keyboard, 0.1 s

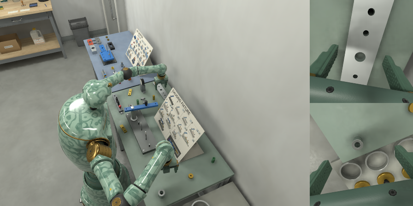R 33 1041 514, 0 100 -1, 98 0 20, 110. L 32 1218 1388, -3 100 6, 92 1 39, 78. Base. Camera 1252, -1 71 70, 100 2 0

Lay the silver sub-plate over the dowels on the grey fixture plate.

L> f6
